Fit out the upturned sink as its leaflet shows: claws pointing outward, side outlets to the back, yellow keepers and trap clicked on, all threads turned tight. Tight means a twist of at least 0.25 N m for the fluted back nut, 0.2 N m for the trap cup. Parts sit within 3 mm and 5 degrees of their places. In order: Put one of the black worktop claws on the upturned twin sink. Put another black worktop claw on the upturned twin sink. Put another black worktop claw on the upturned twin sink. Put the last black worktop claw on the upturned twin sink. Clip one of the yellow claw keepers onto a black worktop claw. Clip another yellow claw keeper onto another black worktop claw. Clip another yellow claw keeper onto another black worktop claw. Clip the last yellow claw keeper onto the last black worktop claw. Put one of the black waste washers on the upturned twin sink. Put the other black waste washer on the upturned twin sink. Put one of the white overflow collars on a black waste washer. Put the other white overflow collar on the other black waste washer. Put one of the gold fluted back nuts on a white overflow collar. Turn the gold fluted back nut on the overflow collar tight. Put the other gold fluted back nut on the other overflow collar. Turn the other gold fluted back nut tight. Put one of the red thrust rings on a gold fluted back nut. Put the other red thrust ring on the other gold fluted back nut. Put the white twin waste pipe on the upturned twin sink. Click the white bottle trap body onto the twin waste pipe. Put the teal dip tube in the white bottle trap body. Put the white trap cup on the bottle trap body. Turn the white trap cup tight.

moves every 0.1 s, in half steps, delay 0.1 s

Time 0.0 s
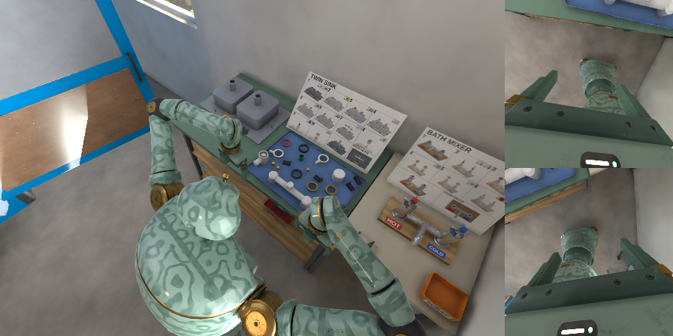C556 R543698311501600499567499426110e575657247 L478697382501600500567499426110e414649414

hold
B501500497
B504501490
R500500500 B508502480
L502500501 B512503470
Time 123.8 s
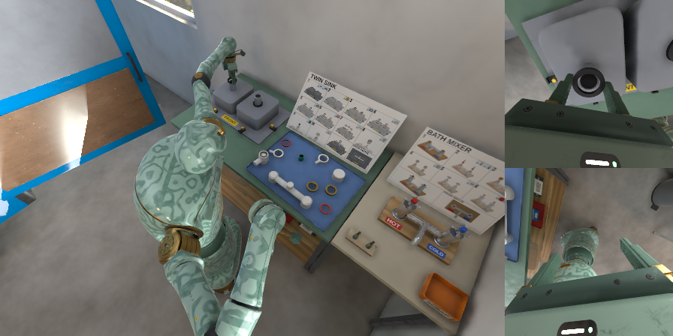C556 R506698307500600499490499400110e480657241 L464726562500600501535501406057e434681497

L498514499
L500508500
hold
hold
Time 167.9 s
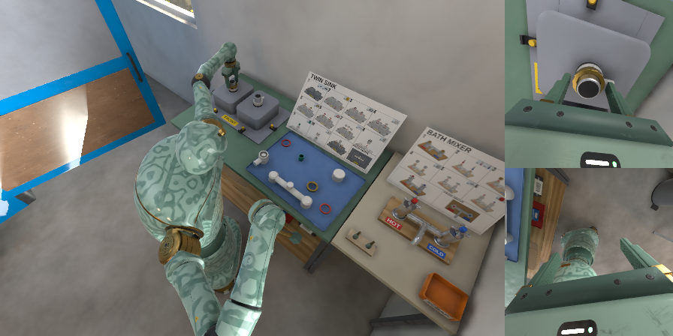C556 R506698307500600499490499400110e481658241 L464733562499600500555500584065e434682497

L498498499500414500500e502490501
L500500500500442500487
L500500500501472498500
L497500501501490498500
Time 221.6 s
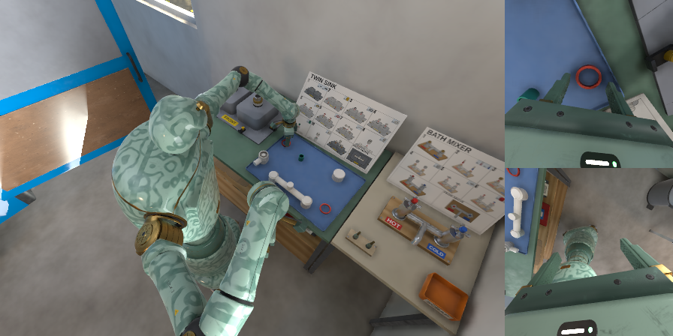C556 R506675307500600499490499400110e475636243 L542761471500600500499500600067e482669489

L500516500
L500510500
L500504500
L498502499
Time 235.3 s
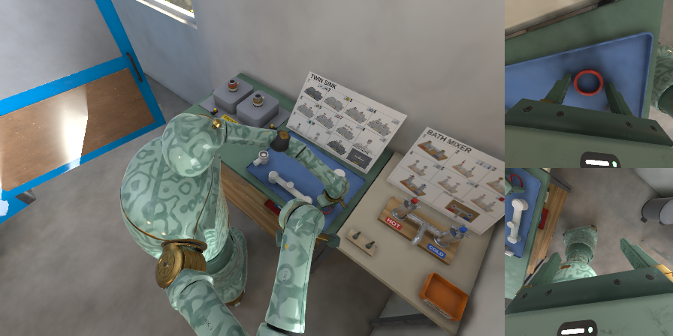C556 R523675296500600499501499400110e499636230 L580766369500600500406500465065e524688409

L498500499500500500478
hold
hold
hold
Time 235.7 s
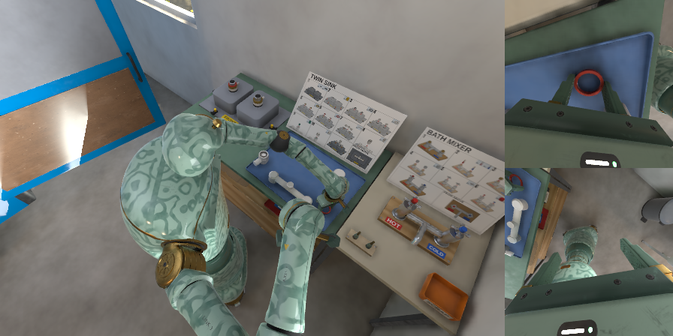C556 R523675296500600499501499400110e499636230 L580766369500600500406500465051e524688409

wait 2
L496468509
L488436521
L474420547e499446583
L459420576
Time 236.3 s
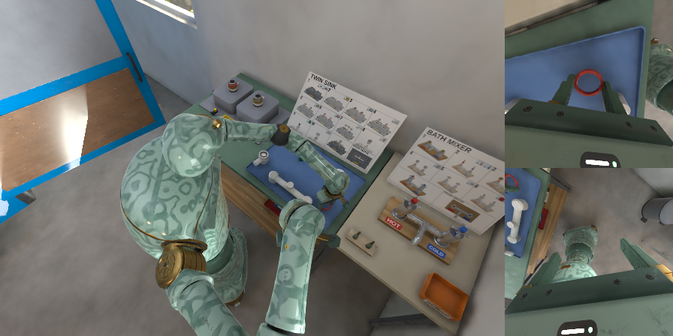C556 R523675296500600499501499400110e499636230 L577755374501600500406501465051e524681420

L447440597
L440462607
L437472614500500504500
L438476615
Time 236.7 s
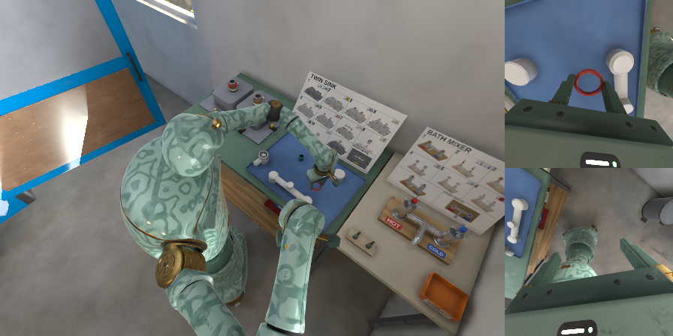C556 R523675296500600499501499400110e499636230 L566745396501600500406501465051e515674445

L438476615
L437478614
L437476614
L438476615
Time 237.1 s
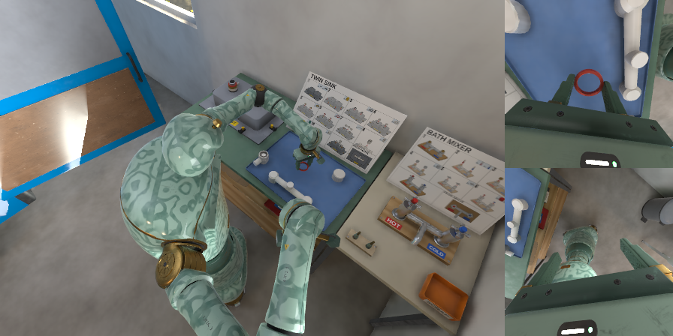C556 R523675296500600499501499400110e499636230 L554741417501600500406500465051e502672460

L438478615
L438478615
L439478613
L439476613500500500500
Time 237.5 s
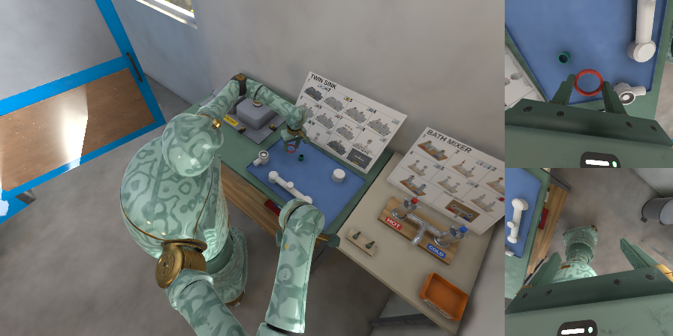C556 R523675296500600499501499400110e499636230 L540736444500600500406500465051e476669477

L438478615
L439478613
L439478613
L439476613
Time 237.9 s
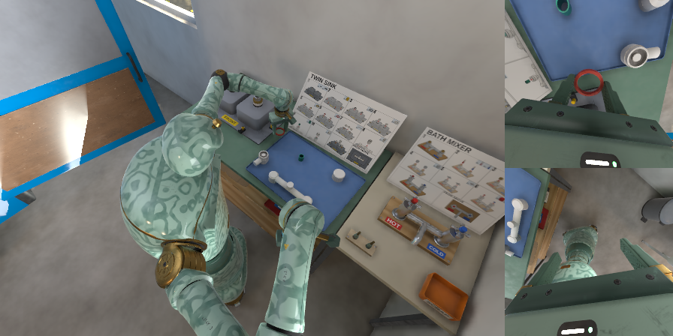C556 R523675296500600499501499400110e499636230 L527731469500600500406500466051e456667481

L440478611500498500500
L442478612e440500501
L442478612e450504499
L443478610e461504498
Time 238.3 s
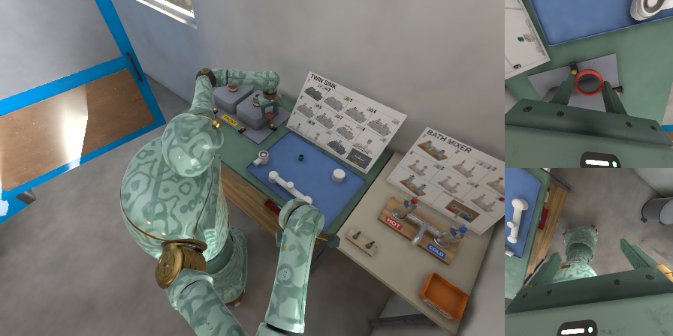C556 R523675296500600499501499400110e499636230 L514726493501600499406500465051e442666481

L444478608e473500496
L445482605e483504499
L452488590
L462492573
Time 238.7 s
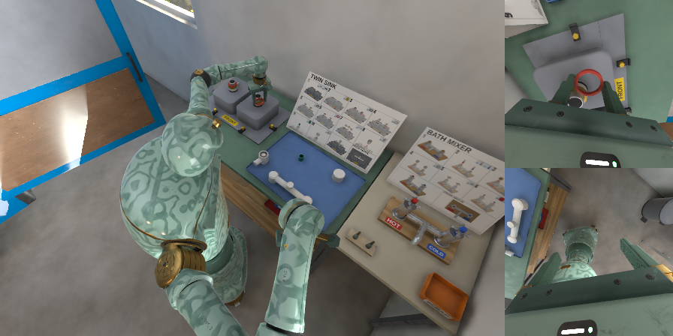C556 R523675296500600499501499400110e499636230 L503722513501600499406500465051e439667481

L475500550
L487504529
L496504514
hold
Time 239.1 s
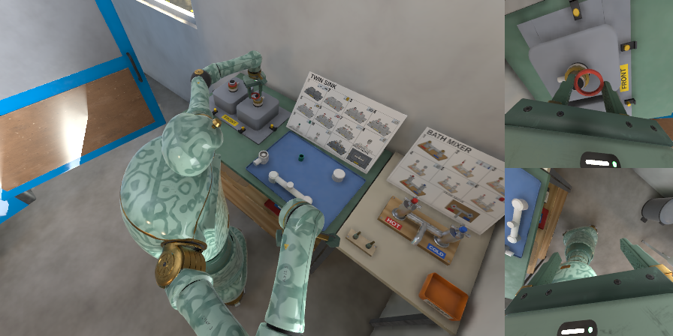C556 R523675296500600499501499400110e499636230 L498723522500600499406500465051e439667481

hold
hold
L509504513
L520510529
L520510529502500501500
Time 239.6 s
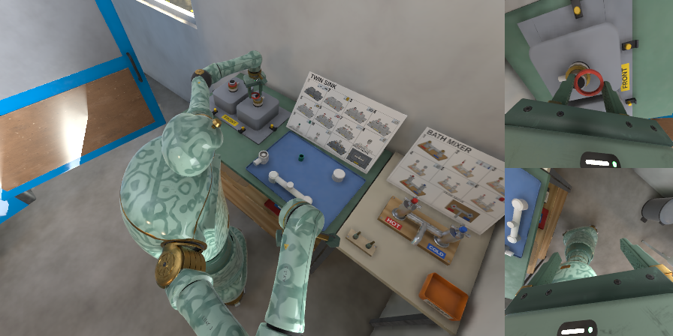C556 R523675296500600499501499400110e499636230 L499723524500600499406500465051e440667481

L514508522
L506508511503500499500
L501510503
L498514499
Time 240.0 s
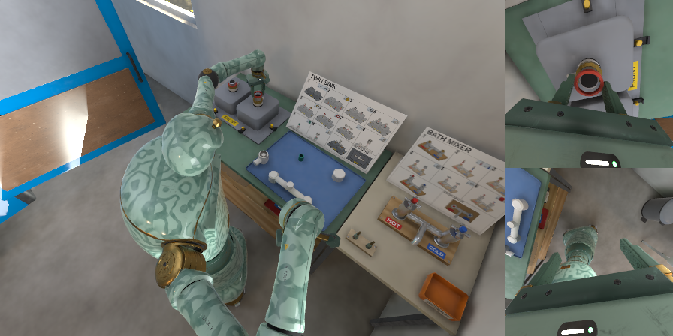C556 R523675296500600499501499400110e499636230 L502726528500600500406500465051e447666482

L498516499
hold
hold
hold
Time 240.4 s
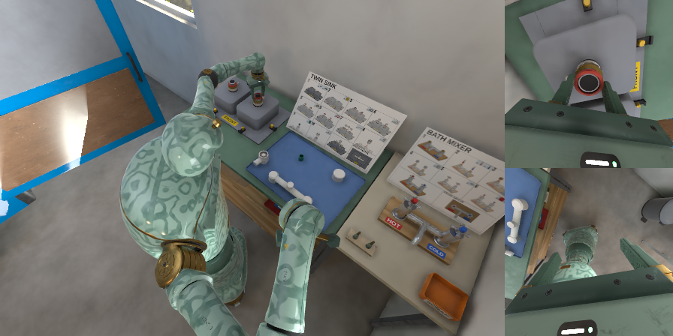C556 R523675296500600499501499400110e499636230 L502728528500600500406500465051e447667482

L500510500
L500522500
L500522500
L498514499
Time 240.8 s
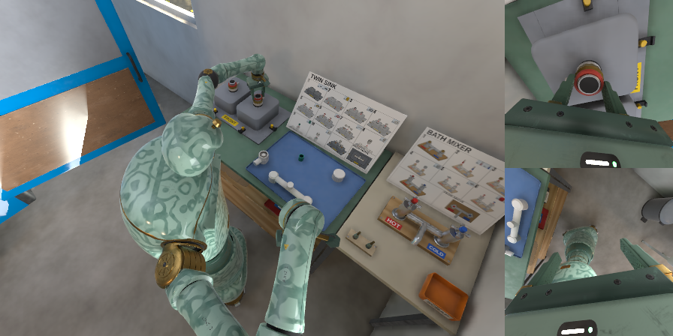C556 R523675296500600499501499400110e499636230 L502731528500600500406500465051e447667482

L500506500
hold
hold
hold
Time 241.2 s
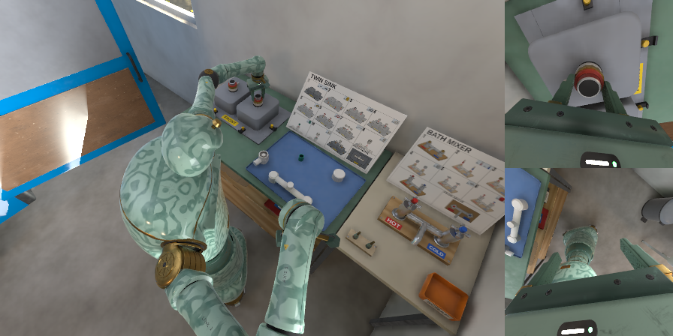C556 R523675296500600499501499400110e499636230 L502732528500600501406500465051e448667482

L500500500
hold
hold
hold
L500500500500500500511
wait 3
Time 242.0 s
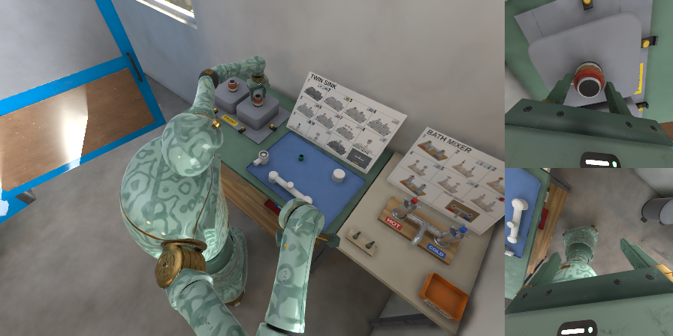C556 R523675296500600499501499400110e499636230 L502732528500600501406500465062e448667482

L498490499
L498466499
L503450484
L513454447500496500500
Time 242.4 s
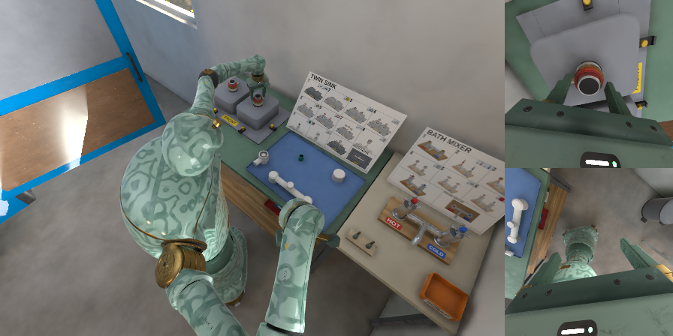C556 R523675296500600499501499400110e499636230 L502729528500600501406500465062e447667482

L522472413500492500500
L528496392499490502500
L530514382497488501496
L531520380497488501500
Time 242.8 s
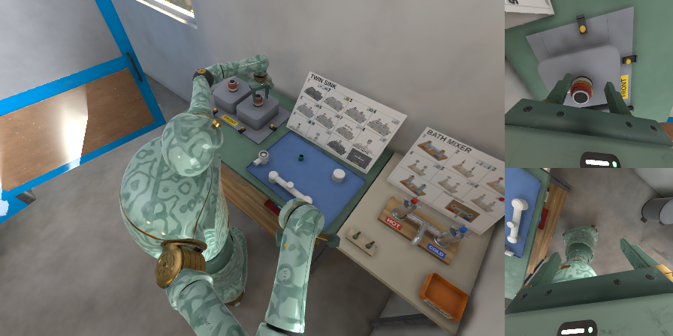C556 R523675296500600499501499400110e499636230 L507723512500600501408501460062e441666481

L531520380497488501497e505504503
L533520376498490499500
L532520378498490499500
L530520377497488501500
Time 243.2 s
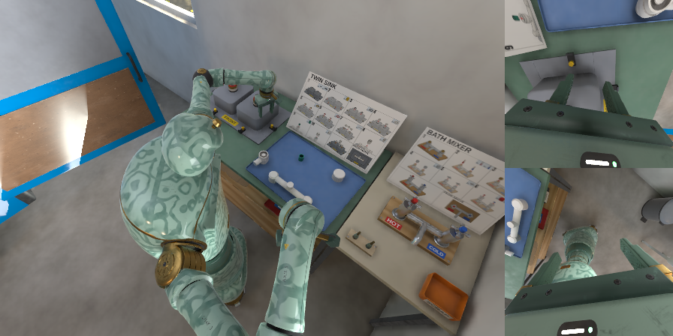C556 R523675296500600499501499400110e499636230 L514727487500600502412501453055e442666481

L533520376497488501495
L532520378499490502500
L531518380497490501500
L531518380498488499500
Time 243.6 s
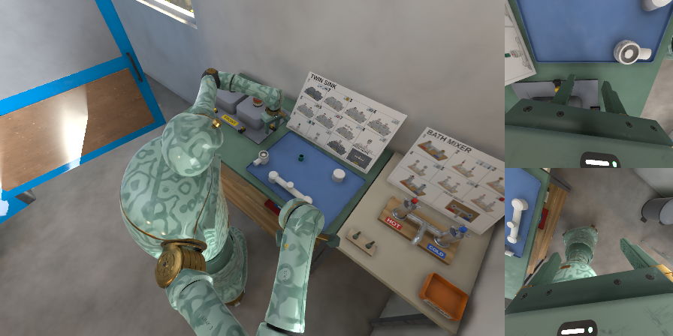C556 R523675296500600499501499400110e499636230 L522732457499600501417500445050e457667481

L531518380500488500496
L530520382500490500500e597508476
L532518383498490499500e601504467
L531516384498490499500
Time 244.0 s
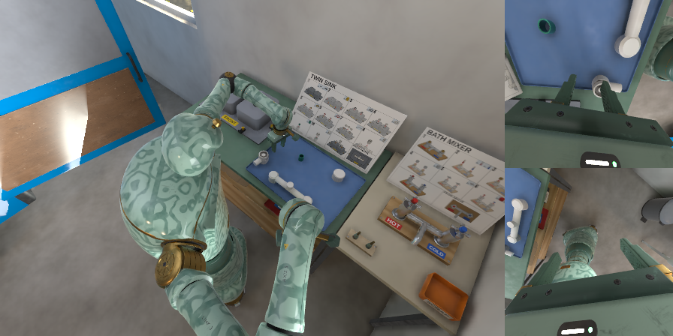C556 R523675296500600499501499400110e499636230 L528736435500600501421500439046e472669478

L530518386500488500500
L531518389500488500500
L527516398498490499500
L521512415498492499500
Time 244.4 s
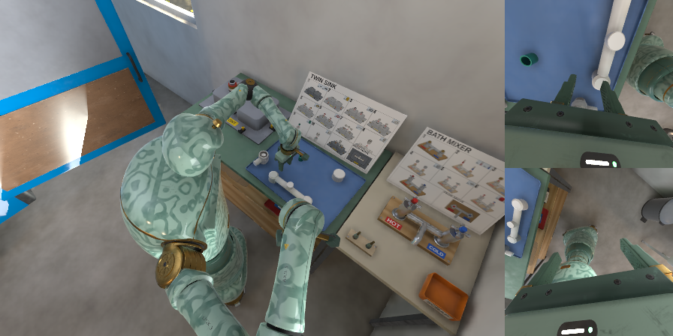C556 R523675296500600499501499400110e499636230 L536741407499600501427501431046e499672464

L516508437500494500500
L512506455
L508504473498498499500
L503502488
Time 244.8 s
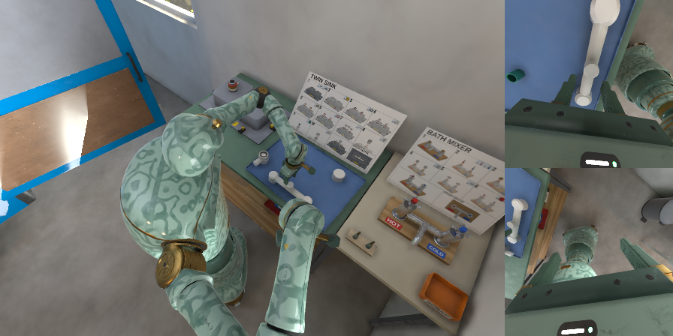C556 R523675296500600499501499400110e499636230 L539743394499600501430500429046e507673456

hold
hold
hold
L502516501
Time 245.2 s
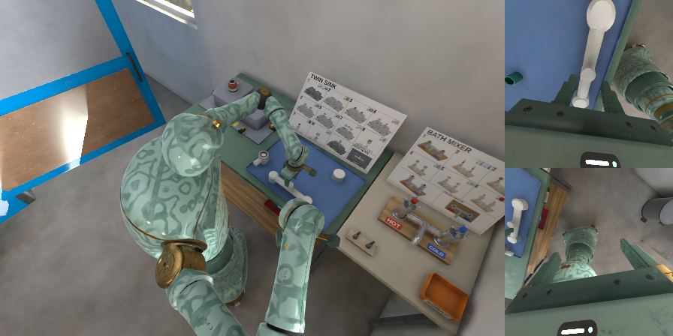C556 R523675296500600499501499400110e499636230 L539743393500600501430500428046e507673456

L503536499499498497500
L502552501
L500558500
L500554500
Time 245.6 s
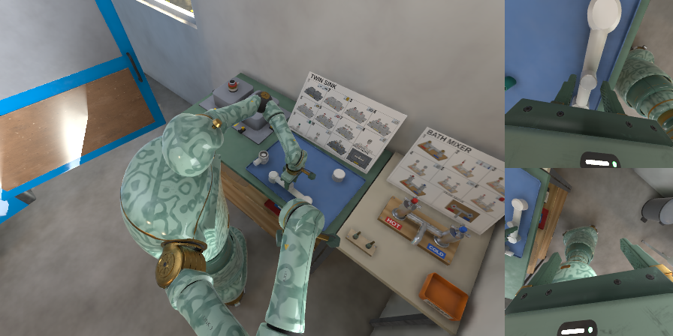C556 R523675296500600499501499400110e499636230 L540753393500600500431500428046e507679455

L500542500
L500530500
L498518499
L498508499
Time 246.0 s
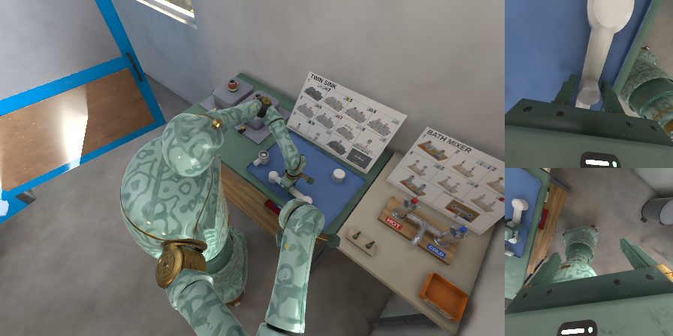C556 R523675296500600499501499400110e499636230 L540760393500600500431501428046e507682454

hold
hold
L499498502500500500476
hold
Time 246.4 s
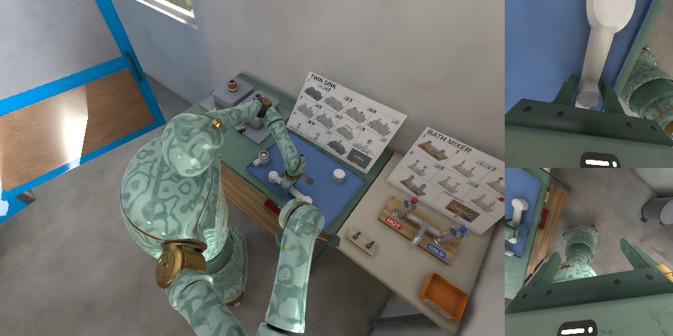C556 R523675296500600499501499400110e499636230 L540761393501600500431501428046e506683453

hold
hold
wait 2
L497472507
L492444518
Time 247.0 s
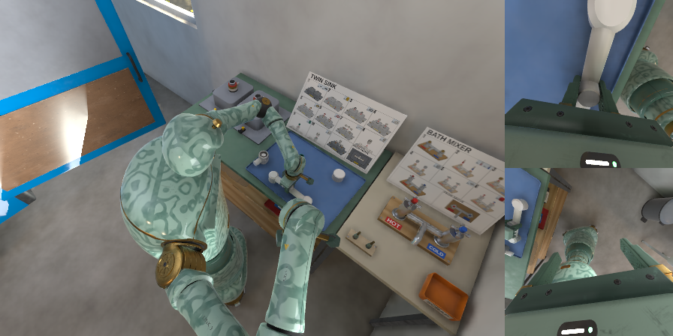C556 R523675296500600499501499400110e499636230 L540759394501600500431501428031e506682454

L482424544
L473418569
L466424588
L464440598
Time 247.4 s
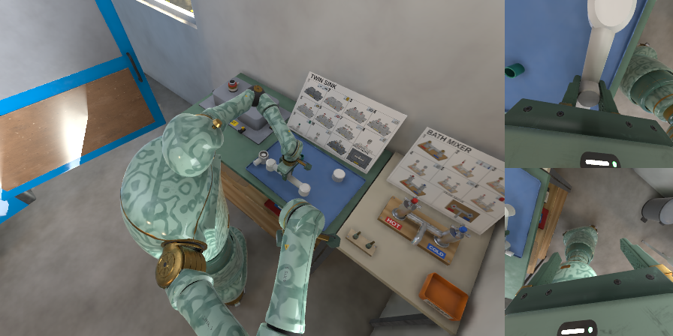C556 R523675296500600499501499400110e499636230 L535742407501600500431501428031e495673466

L460456605
L459468609
L457474612500498500500
L457476612
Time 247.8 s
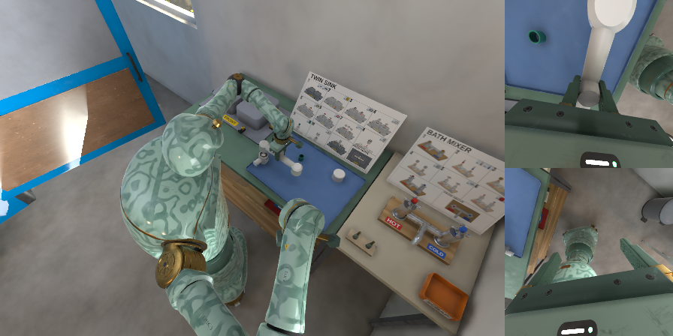C556 R523675296500600499501499400110e499636230 L526735430501600500431501428031e472668478

L457476612
L459476613
L458476615
L459476613502498501500
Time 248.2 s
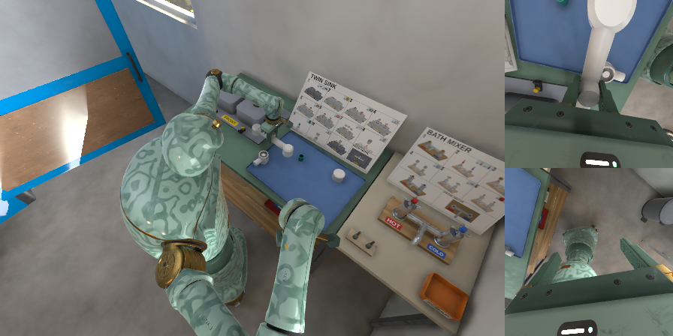C556 R523675296500600499501499400110e499636230 L518730452501600500431501427031e455667481

L460476611e426500499
L458476611
L458476611
L459476613
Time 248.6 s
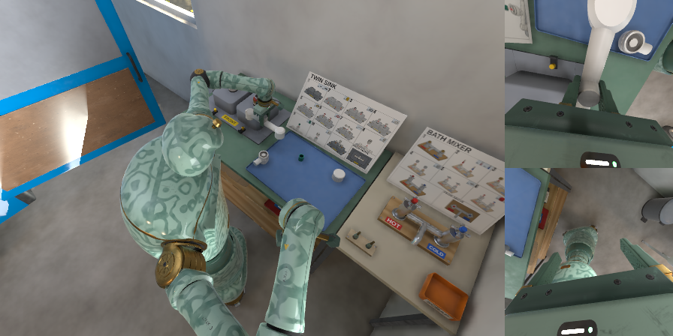C556 R523675296500600499501499400110e499636230 L509725476501600500432501427031e438666481

L460474616500498500500e468504494
L460476611e482508496
L460476611502498501500e490504498
L459476613e498502499
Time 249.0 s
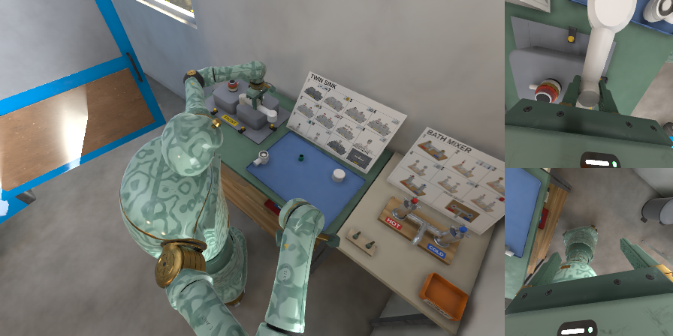C556 R523675296500600499501499400110e499636230 L500720500501600499432500426031e431666480

L460480611e512504503
L460486611
L462492612504498500500
L466496603
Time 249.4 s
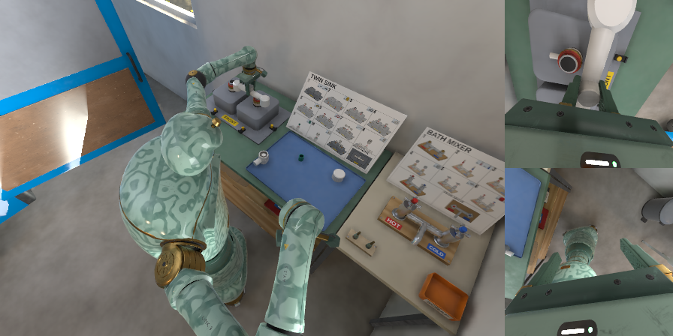C556 R523675296500600499501499400110e499636230 L491716524501600499433499426031e433667480

L469498587
L477498569
L485502546
L494504528
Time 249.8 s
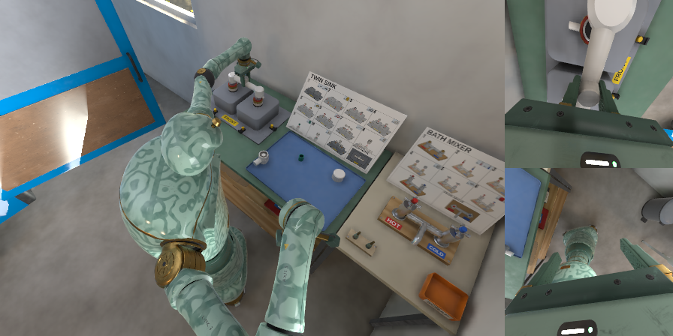C556 R523675296500600499501499400110e499636230 L485717542501600500433500426031e445666482

L496504514
L500500504
hold
hold
L495506502
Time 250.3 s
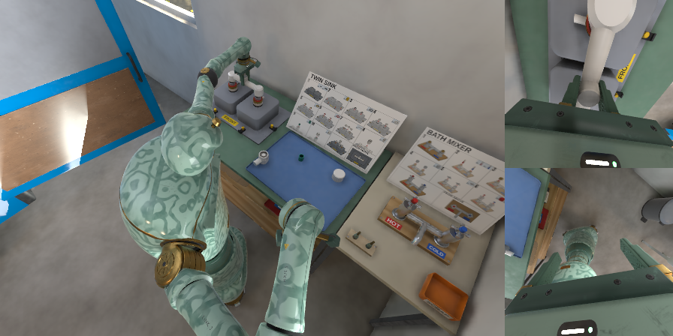C556 R523675296500600499501499400110e499636230 L484717544501600500433501426031e446665482

L491512505501500503500
L493512506
L496508505
L497508501
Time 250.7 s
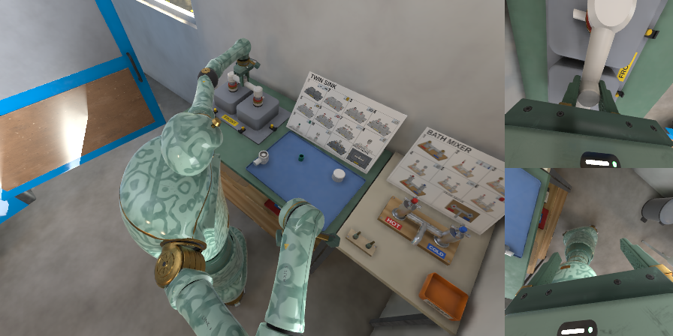C556 R523675296500600499501499400110e499636230 L483720545499600501433500426031e447666482

L498510499
L500514500
L500514500500498500500
L500508500
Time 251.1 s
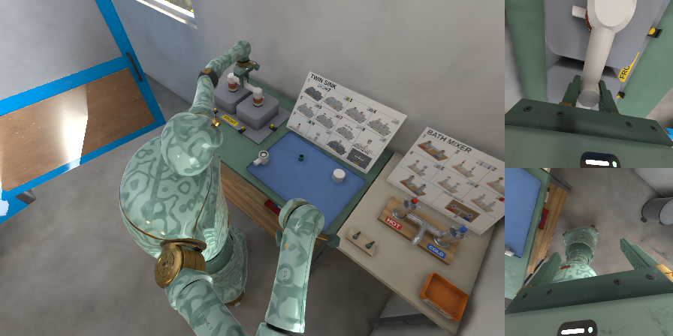C556 R523675296500600499501499400110e499636230 L483722545499600501433500426031e447666482

hold
hold
hold
L499508497
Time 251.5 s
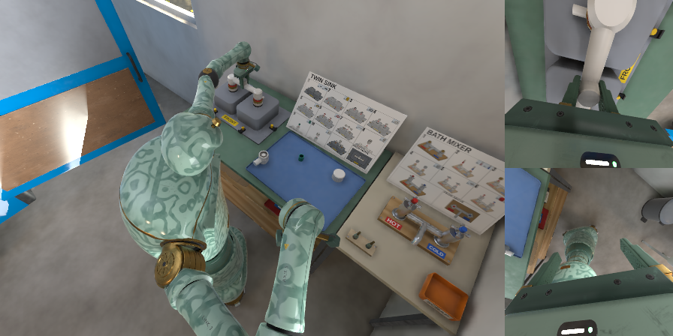C556 R523675296500600499501499400110e499636230 L483724545499600501434500425031e447666482

L498514499
L498510499
hold
hold
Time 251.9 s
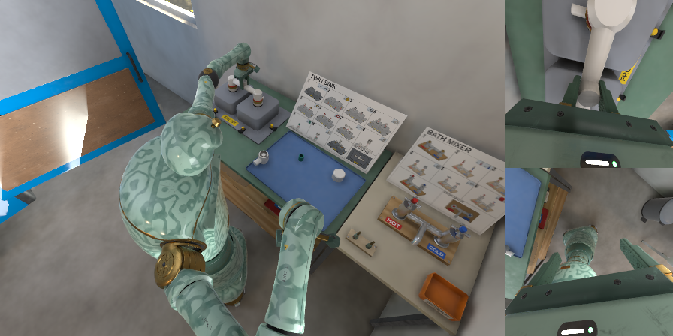C556 R523675296500600499501499400110e499636230 L483725545500600500434500425031e447666482

L500500500500500500500
hold
hold
hold
L500498500
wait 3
L498498499500500500519
L498500499
hold
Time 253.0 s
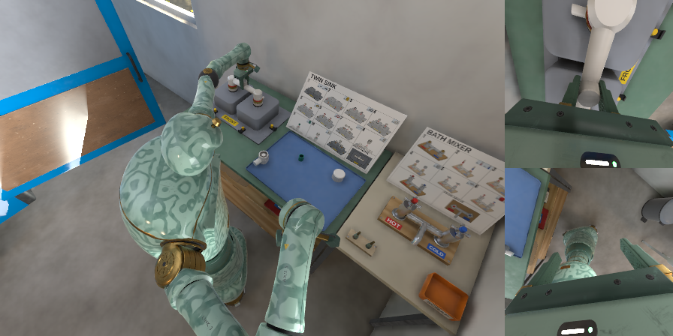C556 R523675296500600499501499400110e499636230 L483725545500600500434500425036e447666482

hold
hold
L500488500
L500472500
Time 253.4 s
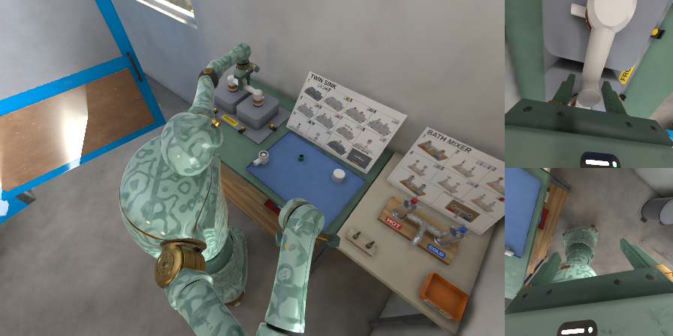C556 R523675296500600499501499400110e499636230 L483724545500600500434500425050e447666482

L500450500
L500432500502500501503
L507434475499488502500
L515452434499468502504
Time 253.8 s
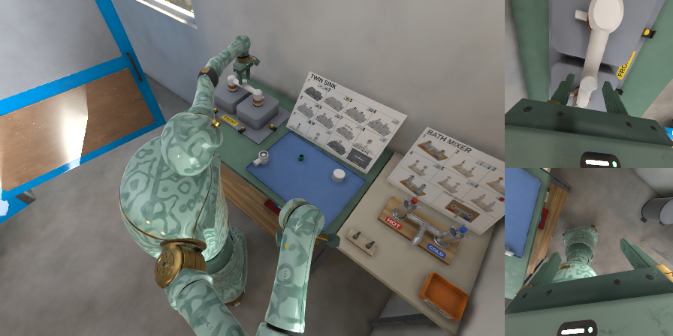C556 R523675296500600499501499400110e499636230 L484712543500600500436500423053e446665482

L520478404500454500500
L524502386500446500504
L528520376497442501500e443500489
L529530375496440500503e457496489
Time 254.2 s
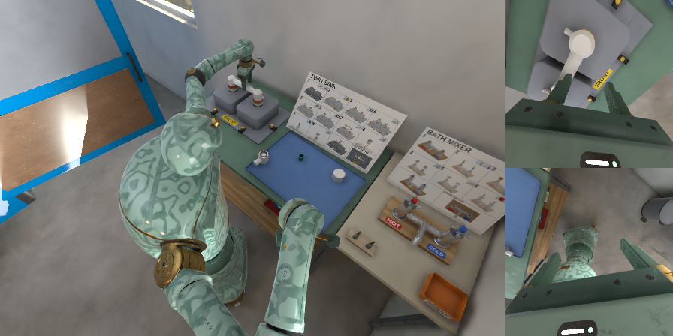C556 R523675296500600499501499400110e499636230 L488710524499600502464502407061e433665480

L530538377496442498500e467494491
L527544380496444500504e483492494
L528544383496444498500e495488497
L525550384497444501500e502494501
